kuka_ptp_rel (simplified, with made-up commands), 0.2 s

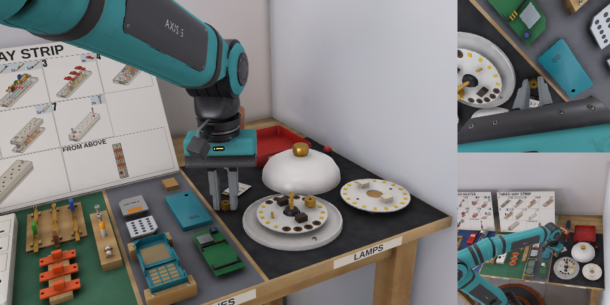R joints -17 -14 129 0 65 -14, 459 122 16, 0 0 -100, -51 86 0, 17. Camera -18 -269 369, 72 57 -39, 60 -80 -7

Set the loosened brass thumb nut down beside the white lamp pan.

PTP_REL {A1 0.08, A2 0.02, A3 -0.07, A4 0.01, A5 0.06, A6 0.00}
GRIP(27.7)
